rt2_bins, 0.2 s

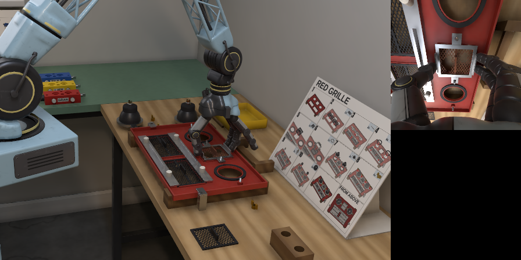R 657 -50 27, 0 -1 -100, 95 -30 0, 86, tips 0 -56 176, 30 53 178, 0 53 178, -30 114 165. Camera -332 -1118 728, 59 70 -41, 78 -62 6

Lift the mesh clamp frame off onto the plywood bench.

0 128 128 128 128 128 128 136 128 128 128 128 128 128 128 128 128 128 124 130
